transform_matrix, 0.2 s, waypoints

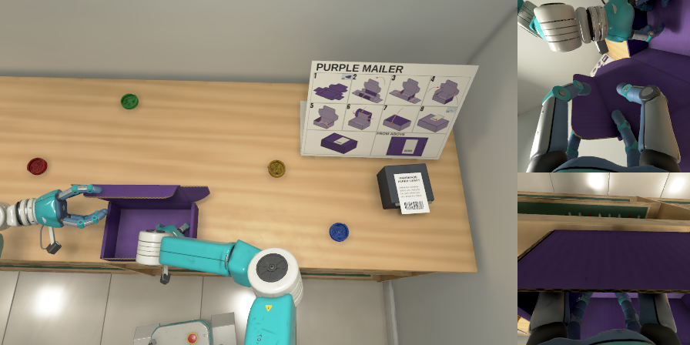R 470 -128 841, 24 -3 -97, 77 61 17, 43, tips 0 -29 123, 29 0 123, 0 28 123, -28 0 123. L 539 1 1036, 6 -98 -21, -38 17 -91, 63, tips 0 33 123, 33 0 123, 0 -43 124, -26 0 122. Base. Camera 275 -328 1845, 33 -5 -94, -14 -99 1
right matrix: -0.589 0.771 0.243 0.470 0.790 0.613 -0.032 -0.128 -0.174 0.173 -0.969 0.841; gripper: 0.043; thumb: 0.000 -0.029 0.123; index: 0.029 0.000 0.123; middle: 0.000 0.028 0.123; ring: -0.028 0.000 0.123
left matrix: -0.925 -0.376 0.061 0.539 -0.134 0.172 -0.976 0.001 0.357 -0.910 -0.210 1.036; gripper: 0.063; thumb: 0.000 0.033 0.123; index: 0.033 0.000 0.123; middle: 0.000 -0.043 0.124; ring: -0.026 0.000 0.122
base: 0.000 0.000 0.000

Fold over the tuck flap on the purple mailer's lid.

right matrix: -0.589 0.773 0.236 0.466 0.790 0.612 -0.036 -0.131 -0.172 0.165 -0.971 0.830; gripper: 0.060; thumb: 0.000 -0.044 0.126; index: 0.039 0.000 0.125; ring: -0.029 0.000 0.123
left matrix: -0.950 -0.308 0.054 0.539 -0.118 0.193 -0.974 0.001 0.290 -0.931 -0.220 1.029; gripper: 0.046; thumb: 0.000 0.034 0.123; index: 0.032 0.000 0.123; middle: 0.000 -0.027 0.122; ring: -0.036 0.000 0.123
